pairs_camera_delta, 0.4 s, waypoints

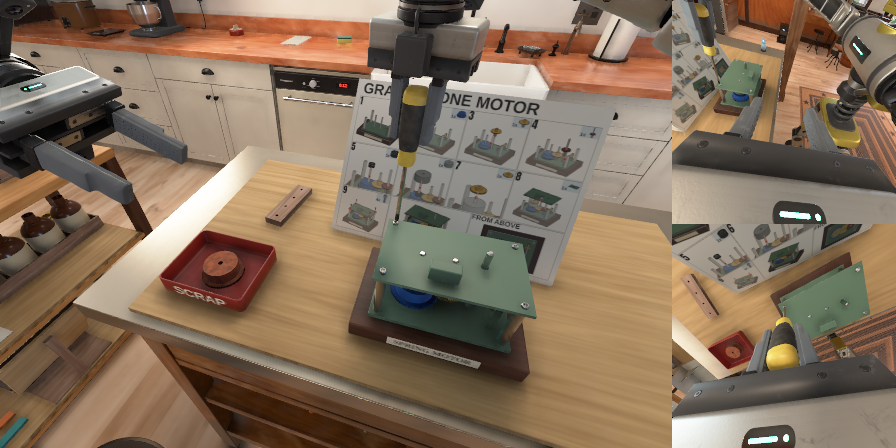R 96 -119 397, 2 73 68, 85 34 -39, 29. L -170 -52 284, 89 46 1, -32 62 -72, 59. Base. Head 18 41. Camera 461, 0 -75 -66

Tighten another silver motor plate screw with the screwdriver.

R: position x=-1 y=+7 z=+6 rotation rx=+0.1 ry=+18.6 rz=+16.3 grip=-10 | L: position x=+0 y=+0 z=+0 | base forward=+0 left=+0 turn_left=+0.0
